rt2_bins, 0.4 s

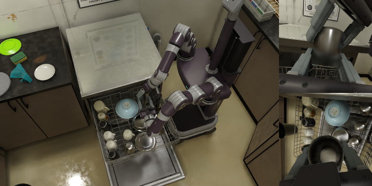R 475 70 883, 41 -13 -90, -87 -36 -35, 73. L 476 95 851, -9 -99 5, -100 9 -4, 60. Base. Camera 753 857 2241, -16 -50 -85, -95 31 0

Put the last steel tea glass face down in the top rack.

0 129 128 128 128 128 128 0 128 128 128 128 128 128 120 128 128 128
